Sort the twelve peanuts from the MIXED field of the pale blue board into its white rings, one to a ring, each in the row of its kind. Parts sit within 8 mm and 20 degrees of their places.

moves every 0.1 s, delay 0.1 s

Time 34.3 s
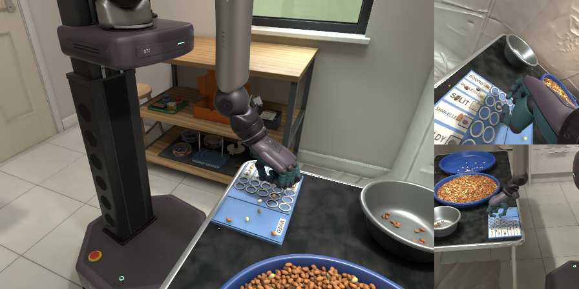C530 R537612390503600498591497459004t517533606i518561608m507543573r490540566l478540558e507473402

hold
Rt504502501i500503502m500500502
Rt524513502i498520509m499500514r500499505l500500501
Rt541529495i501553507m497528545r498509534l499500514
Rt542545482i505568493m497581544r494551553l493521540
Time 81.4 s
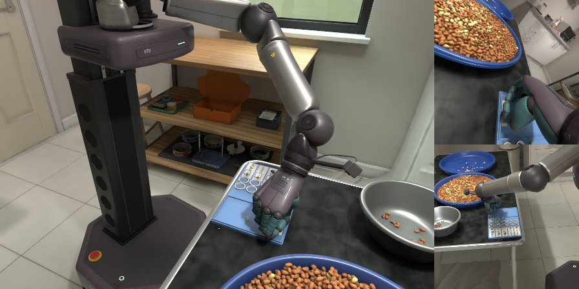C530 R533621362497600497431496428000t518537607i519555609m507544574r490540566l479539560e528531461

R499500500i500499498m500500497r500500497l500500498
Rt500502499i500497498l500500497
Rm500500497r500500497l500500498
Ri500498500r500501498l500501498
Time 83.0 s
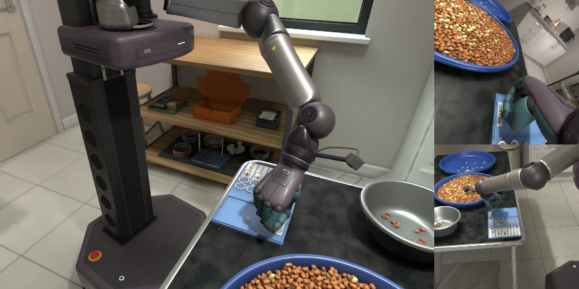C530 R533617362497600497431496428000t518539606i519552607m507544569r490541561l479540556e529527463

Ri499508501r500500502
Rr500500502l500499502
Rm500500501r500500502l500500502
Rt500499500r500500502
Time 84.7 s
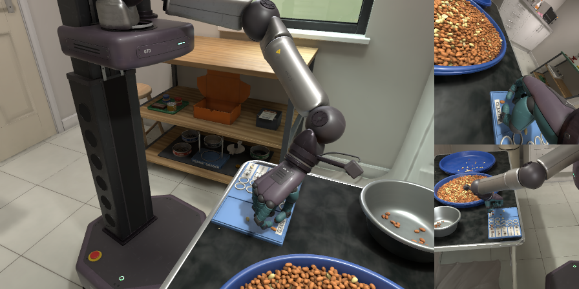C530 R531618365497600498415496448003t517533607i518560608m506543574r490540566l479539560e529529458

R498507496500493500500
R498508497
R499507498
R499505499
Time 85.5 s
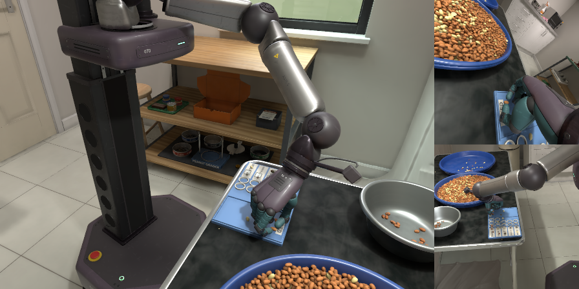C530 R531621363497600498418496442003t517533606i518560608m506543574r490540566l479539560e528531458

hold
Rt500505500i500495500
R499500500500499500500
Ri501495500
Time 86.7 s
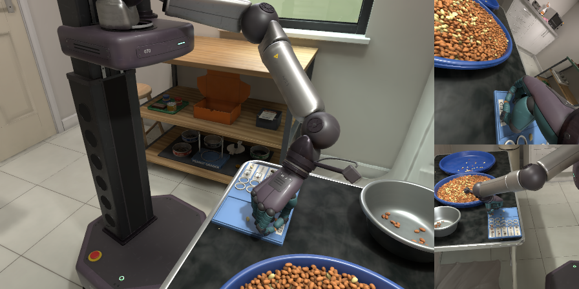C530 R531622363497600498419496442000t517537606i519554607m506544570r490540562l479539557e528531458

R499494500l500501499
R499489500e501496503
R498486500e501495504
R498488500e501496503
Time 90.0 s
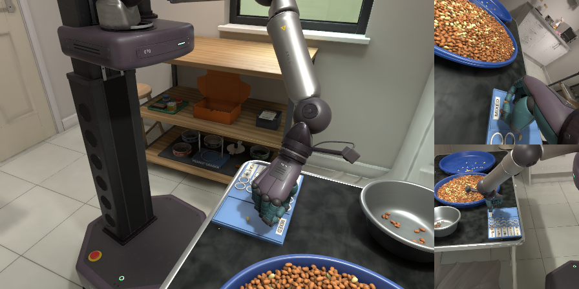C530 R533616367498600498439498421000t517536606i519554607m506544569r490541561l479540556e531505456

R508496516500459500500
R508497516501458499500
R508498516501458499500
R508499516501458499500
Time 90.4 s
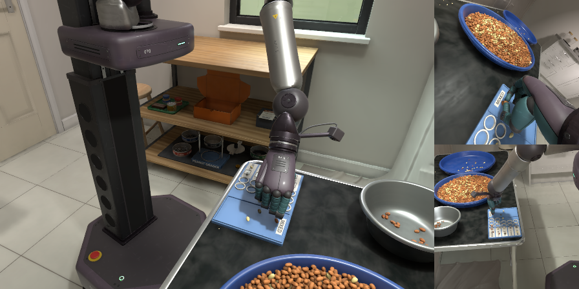C530 R536615372499600498482498402000t517536606i519554607m506544569r490541561l479540556e531497458

R508500516501458500500
R508501516501458500500
R509502516501458499500e498488474
R509503516501458499500
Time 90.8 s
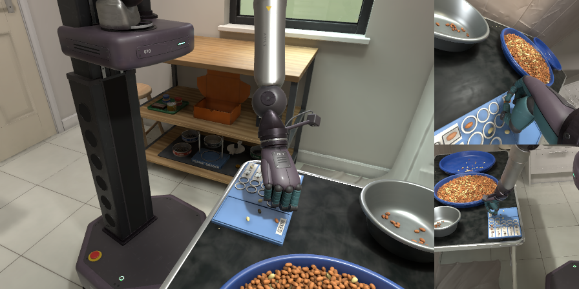C530 R539615377499600499530499405000t517536606i519554607m506544569r490541561l479540556e530490451

R508504517501458499500
R508504516501459500500
R507504515501461500500
R507503514501465500500
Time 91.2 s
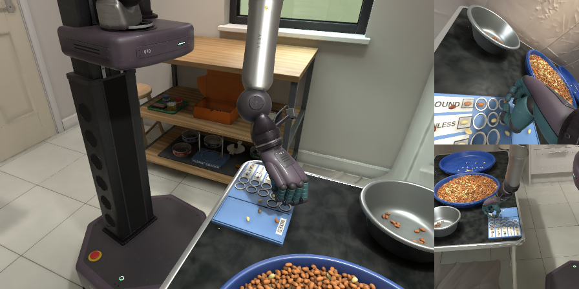C530 R542616381499600499566500425000t517536606i519554607m506544569r490541561l479540556e530490445

R505504512501470500500e499506484
R504506509501477500500e500509488
R502508505501485500500e501510493
R501508502
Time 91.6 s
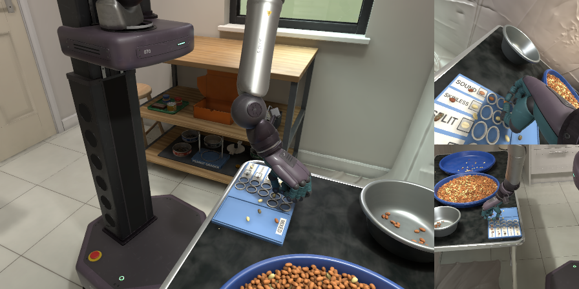C530 R544618386499600500589501454000t517536606i519554607m506544569r490541561l479540556e529491440

hold
hold
hold
hold
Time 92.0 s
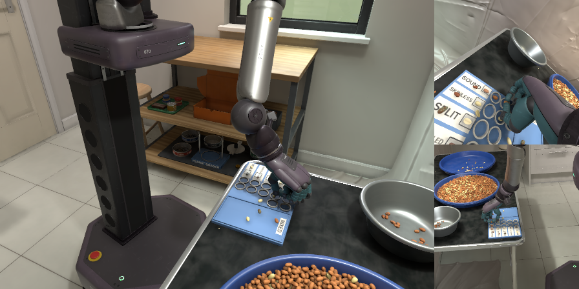C530 R545620386499600500591501460000t517536606i519554607m506544569r490541561l479540556e529494438

Rt500501500i500499500
R499500500500499500500t500501500i500499500
Rt500498500i500502500
R499499500t500495501i500504499
R499495500t500496501
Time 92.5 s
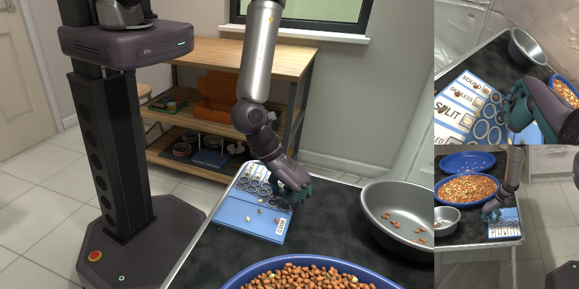C530 R545620386499600500592501460000t517535606i519555608m506544569r490541561l479540556e529494438

R498492498t500499500i499504500m500500502r500500501l500500501
R495489492500494499500i499503501r500500502l500499502
R490489484500487499500m500499503r500499503l500499503
R485490475500478498500m500500502r500499503
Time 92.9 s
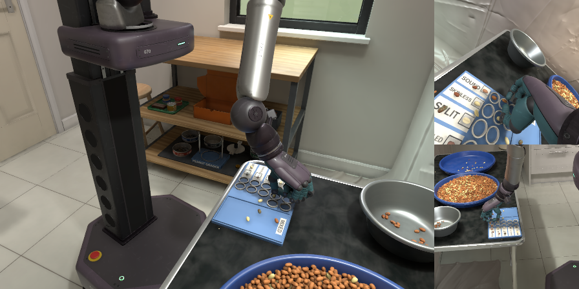C530 R544618385499600500593501463003t517533606i518560608m506543571r490541563l478540557e529492436

R481492468500471498500m500500502r500500502e492511460
R478497465500467498500m500500502r500500502l501500501
R477502465500466498500m500500502r500500501
R479505470500471498500
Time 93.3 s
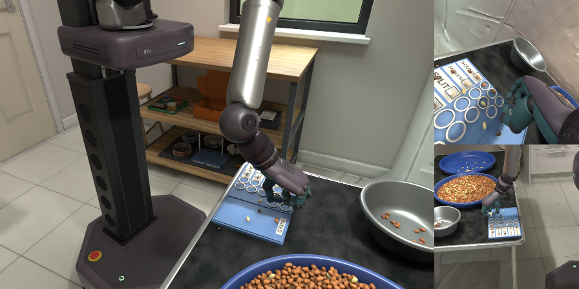C530 R539616375501600500600499495003t517534606i518560608m506543573r490540566l479539559e526496422

R483506477500478499500m500501501
R489505486501486499500
hold
hold
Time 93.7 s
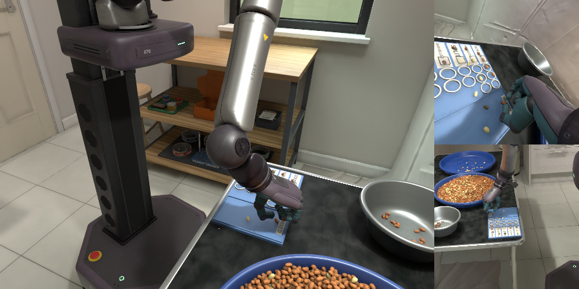C530 R534618368502600500598498518003t517534606i518560608m506543574r490540566l479539559e523501415

hold
hold
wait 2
R501501502
R503504504
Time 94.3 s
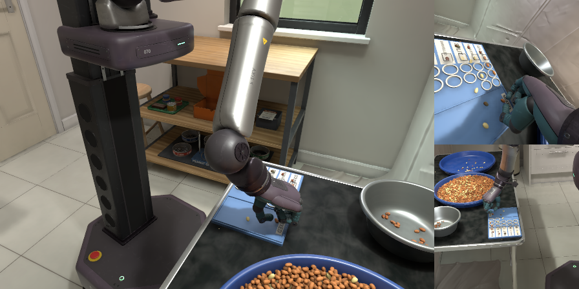C530 R533618367503600501598497520003t517534606i518560608m506544574r490540566l479539559e523502414

R503507504
R502508503
R500507501
hold
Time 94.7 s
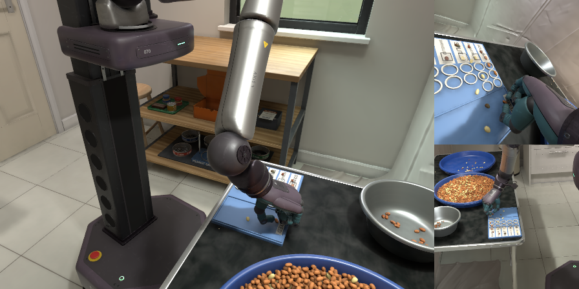C530 R535621368503600501598497520003t517534606i518560608m506544574r490540566l479539559e523504414

R499502500
hold
hold
hold
hold
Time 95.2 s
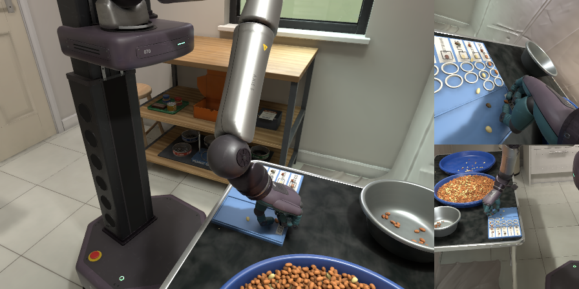C530 R534621368503600501598497520003t517534606i518560608m506544574r490540566l479539559e523504414

Rt500505500i500495500
R499499500499499500500
Ri501495500
Ri501495500
R499499500500500500500t500496500i500499499
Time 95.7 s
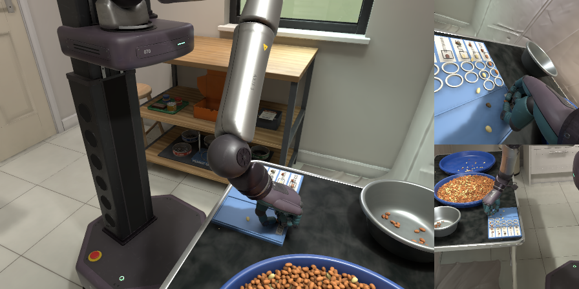C530 R534621368503600500598497521000t517538606i519556608m506544574r490540566l479539559e523504414

R499500500t500498499i500498498m500500498r500500499l500500499
Rt501500499m500500497r500500497l500500498
Ri500498499m500500497l500500497
Rm500500497r500500497
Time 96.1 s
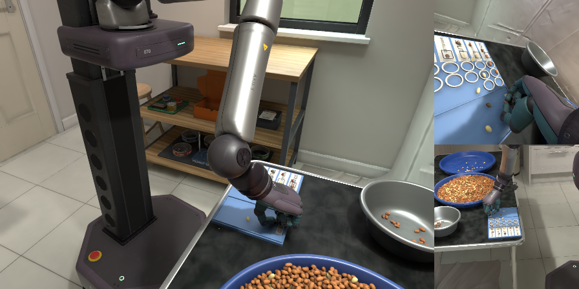C530 R534621368503600500598497521000t518536606i519554607m507544572r490540564l479539558e523504414

R500499500t500501500m500500497r500501498l500501498
R500497500
R499494500
R499489500r500500499
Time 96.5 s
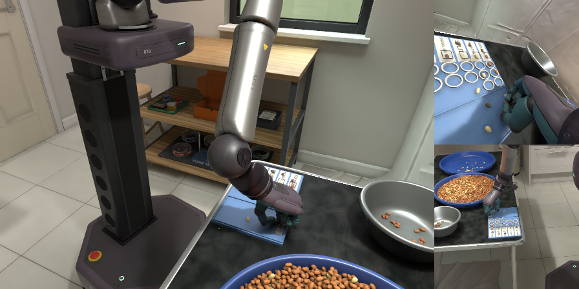C530 R535621368503600500598497521000t518536606i519554607m507544569r490541562l479540555e523504414

R499486500
R499488501
hold
R499497500
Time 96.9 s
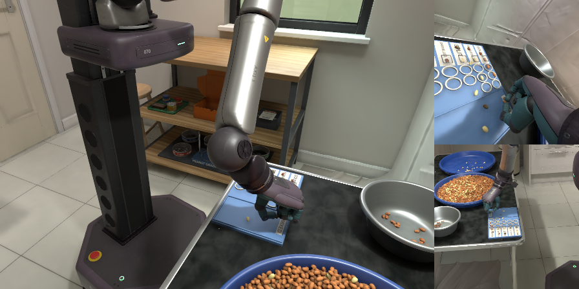C530 R534617368503600500598497521000t518536606i519554607m507544569r490541561l479540555e523501415

hold
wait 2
R502498504500507500500e503498507
R505497509500514500500e505492513
R509497515500523500500e508485523
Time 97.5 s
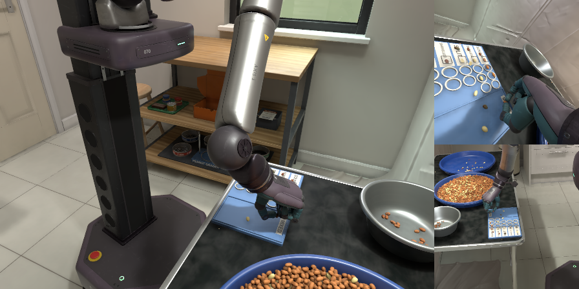C530 R535617368503600500598497519000t518536606i519554607m507544569r490541561l479540555e523501415

R511498519500530500500e508482526
R512500522500534500500e509482532
R512502523500534500500e509485534
R509505520500529500500
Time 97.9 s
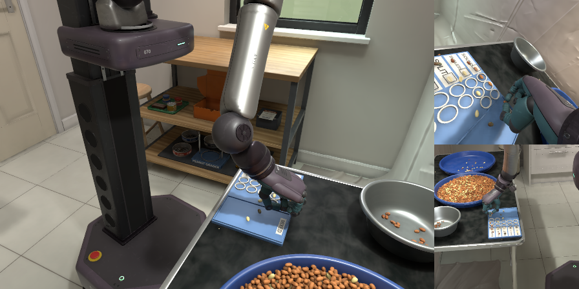C530 R539617375503600500599497484000t518536606i519554607m507544569r490541561l479540555e527494426

R506507515500523500500
R503508509500514500500
R502508504
R500506501
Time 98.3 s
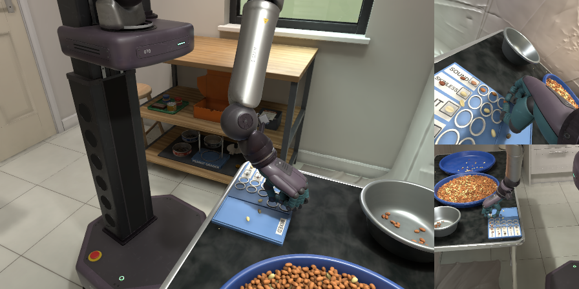C530 R541619379503600499592497461000t518536606i519554607m507544569r490541561l479540555e528494431

hold
hold
hold
hold
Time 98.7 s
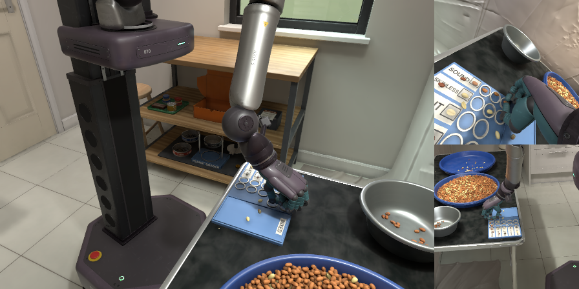C530 R542620380502600499591497460000t518536606i519554607m507544569r490541561l479540555e528495432

hold
Rt500499500i500499500
Rt500498500i500502500
R499498500t500496500i499504500
R499495500
R497492499t500499500i499505500m500500502r500500502l500500502
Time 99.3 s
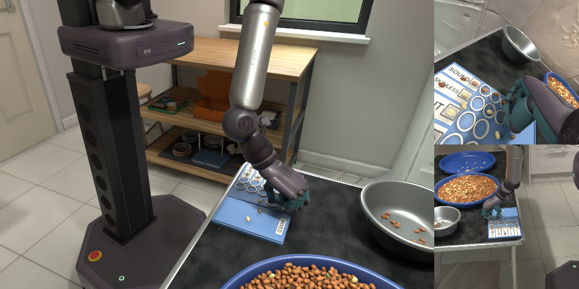C530 R542620380502600499592497460002t518533606i519557607m507544569r490541561l479540555e528495432

R490489495500495500500m500499503
R481488491500490500500m500499503
R469489485500484500500m500500502r500500502l500500502e493502475
R460491481500479500500t500500501m500500502e492508470
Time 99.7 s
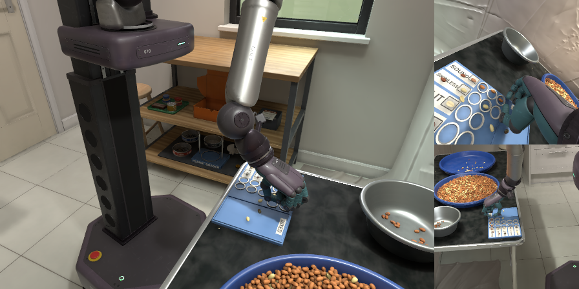C530 R537616377502600499595497468004t518533606i518561607m507543572r490541563l478540558e527493428

R455497479500476500500r500500502
R454502480500475500500l500499501
R460506483501479500500r500499501
R469507487501484500500m500501501r500499501
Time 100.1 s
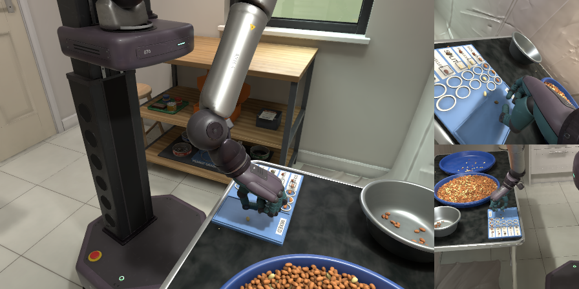C530 R524616371502600499600497492004t518533607i518561607m507543573r490541565l478540559e524497419

R481506492501490500500l501500500
R490503496
hold
hold
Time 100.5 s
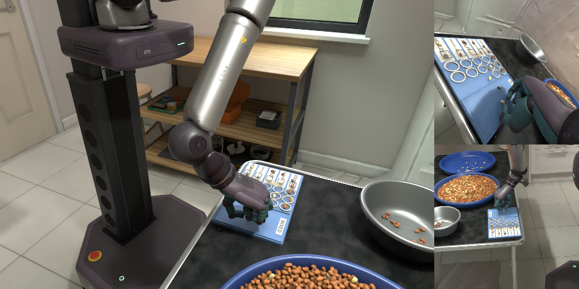C530 R518618369502600500600497503004t518533607i518561607m507544574r490540566l479539559e522501412

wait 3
R501502502
R502504504
R502507504
R501508503
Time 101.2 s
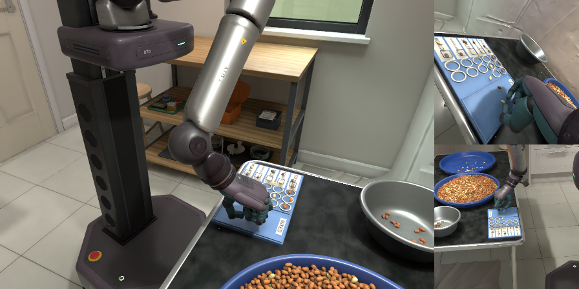C530 R519619369502600500600498503004t518533607i518561607m507544574r490540566l479539559e522502412

R500507501
R499505500
hold
hold
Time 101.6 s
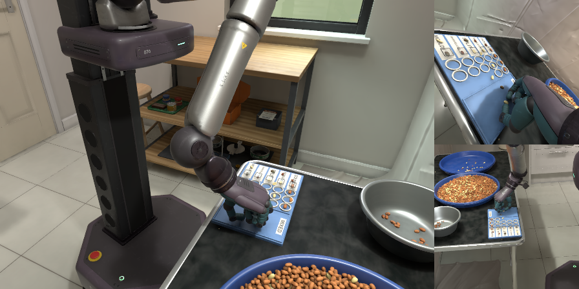C530 R519621370502600500600498503004t518533607i518561607m507544574r490540566l479539559e522504412

hold
hold
hold
Rt500505500i501495501
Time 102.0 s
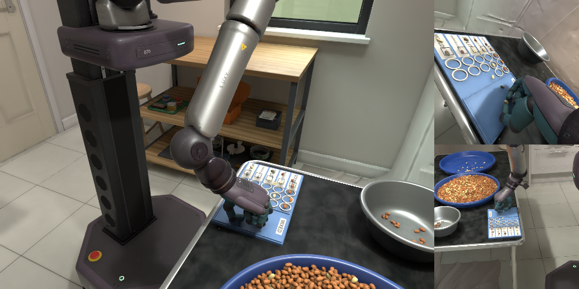C530 R519621370502600500600498503004t518533607i518561607m507544574r490540566l479539559e522504412

R499499500500499499500
Ri501495500
Ri501494500
Rt500497499i500499499
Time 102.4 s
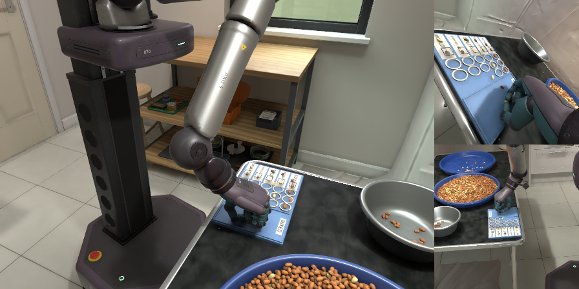C530 R519621370503600500600497504000t518537607i519556608m507544574r490540566l479539559e521504411

Rt500498498i500498498m500500498r500501498l500500499
Rt500500498m500500497r500500497l500500498
Rt500502499i500498499m500500497l500500497
Rt500502500m500500497r500500497
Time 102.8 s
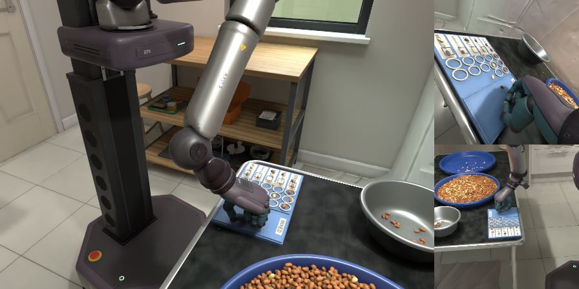C530 R519621369503600500600497504000t518535605i519554607m507544572r490540564l479540558e521504411

Rm500500497
R500497501l500500499
R500494501r499501499
R499490500e503494506
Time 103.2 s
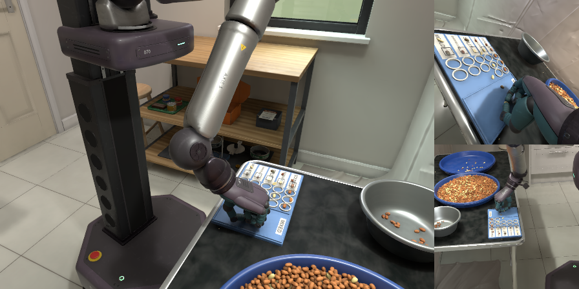C530 R519621370503600500600497504000t518536606i519554607m507544569r490540561l479540556e522503412

R499487500
R499489500
hold
hold
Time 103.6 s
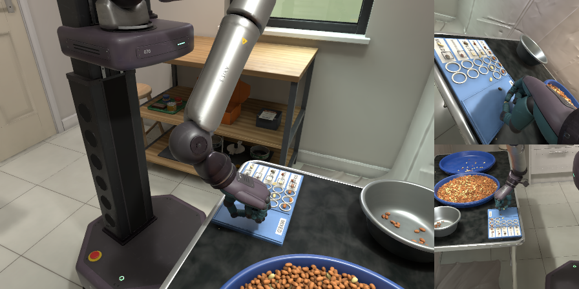C530 R519618370503600500600497504000t518536606i519554607m507544569r490541561l478540556e522502413

hold
hold
R507496511500505500500
R517492522500511500500
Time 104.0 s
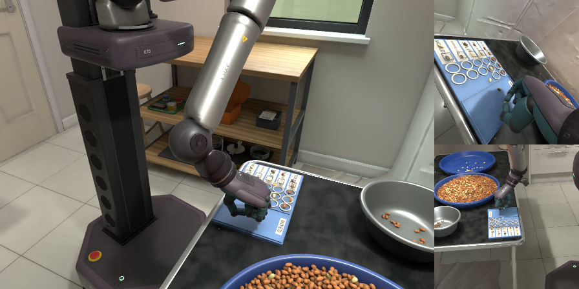C530 R519617370503600500600497504000t518536606i519554607m507544569r490541561l478540556e522501413

R528491535500517500500
R536493545500522500500e514473549
R540500550500524501500e514477556
R539506552500525501500e513485561
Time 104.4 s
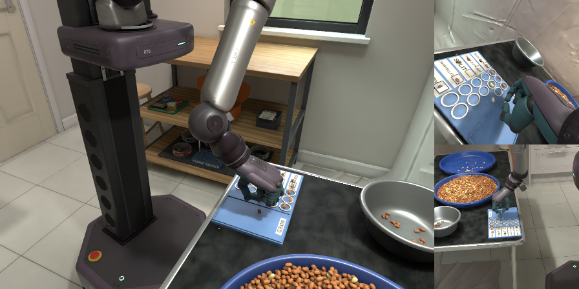C530 R530615383503600500598497481000t518536606i519554607m507544569r490541561l478540556e527492428

R533510544500521500500
R524512535500517500500
R514511521
R506509510500505500500
